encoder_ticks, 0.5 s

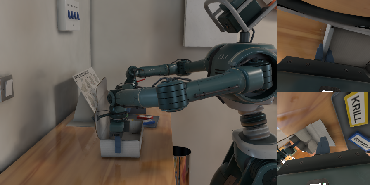R joints 68 60 -72 85 -71 72 -141, 505 -273 97, 6 54 -84, -33 -79 -52, 0. L joints 82 29 -96 83 -94 75 -127, 512 112 39, 0 -8 -100, -3 -100 8, 9. Torso joints 433. Base. Camera 387 1219 480, 4 -98 -19, -100 -5 1
2819,2730,1227,3018,1237,2870,441,0,2975,2373,957,2992,983,2906,603,9,433,0,0,2048

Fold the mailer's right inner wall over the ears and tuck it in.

2743,2705,1238,2926,1308,2846,359,0,2963,2417,986,3013,1011,2871,569,0,434,0,0,2048
